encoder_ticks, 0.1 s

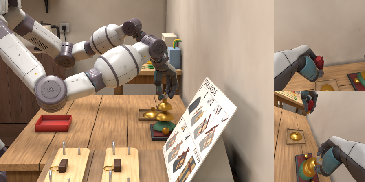R joints 63 25 -21 87 49 -81 -20, 827 -192 180, -1 0 -100, 75 66 -1, 38, tips 22 29 154, 33 87 155, 9 87 155. L joints 68 29 -34 95 39 -73 48, 856 113 254, 4 -40 -91, -100 -9 -1, 0, tips 24 -44 152, 25 -74 154, 9 -56 79. Torso joints 465. Base. Camera 491 -1942 590, 12 97 -22, 99 -12 0
2760,2334,1810,3041,2608,1129,1823,38,22,29,154,33,87,155,9,87,155,2822,2378,1666,3128,2496,1221,2592,0,24,-44,152,25,-74,154,9,-56,79,465,0,0,2048

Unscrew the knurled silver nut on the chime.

2716,2300,1820,3121,2375,1115,2131,29,22,35,154,33,81,155,9,82,155,2820,2379,1666,3126,2496,1223,2590,0,27,-63,145,28,-53,146,9,-56,78,466,0,0,2048
